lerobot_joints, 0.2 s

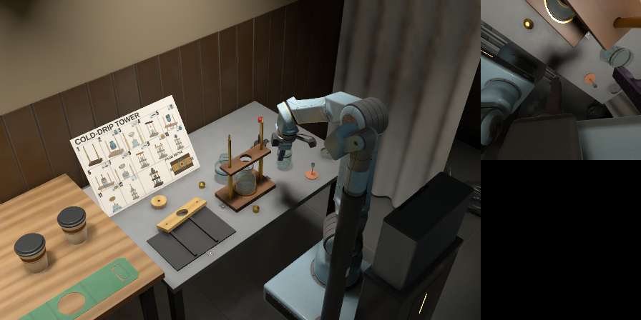R joints -40 -4 -51 126 -16 56 -79, 394 -69 199, 16 2 -99, 80 -60 11, 72. Torso joints 316. Base. Camera -514 946 1285, 57 -52 -63, -67 -74 0
{"j1.pos": -40.3, "j2.pos": -4.1, "j3.pos": -51.1, "j4.pos": 125.7, "j5.pos": -15.5, "j6.pos": 56.2, "j7.pos": -79.1, "grip.pos": 100, "t1.pos": 315.6, "forward.pos": 0.0, "left.pos": 0.0, "turn_left.pos": 0.0}

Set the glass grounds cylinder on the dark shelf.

{"j1.pos": -35.1, "j2.pos": -0.2, "j3.pos": -56.8, "j4.pos": 124.6, "j5.pos": -5.7, "j6.pos": 52.1, "j7.pos": -79.9, "grip.pos": 100, "t1.pos": 315.5, "forward.pos": 0.0, "left.pos": -0.2, "turn_left.pos": 0.0}
